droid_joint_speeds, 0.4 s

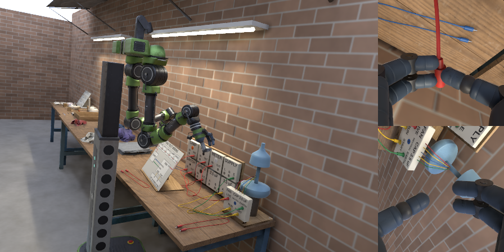R joints 58 -4 140 0 -105 -90, 358 -507 420, 75 1 -66, 47 69 55, 25, tips 0 -21 130, 12 20 131, -12 20 131. L joints 15 -3 111 -38 -108 -76, 432 378 238, 23 5 -97, -59 80 -9, 2, tips 0 9 126, 12 -10 131, -12 -11 131. Torso joints 822. Base. Camera -430 -1797 808, 43 88 -19, 90 -41 13

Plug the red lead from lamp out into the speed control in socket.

[0.10, 0.01, -0.02, 0.07, 0.01, -0.06, 0.81, 0.000, 0.000, 0.000, 0.000, 0.000, 0.000, 0.000, 0.000, 0.000, -0.03, -0.05, 0.09, -0.02, -0.03, 0.01, 1.00, 0.000, 0.000, 0.000, 0.000, 0.000, 0.000, 0.000, 0.000, 0.000, 0.000, 0.061, 0.057, -0.161]
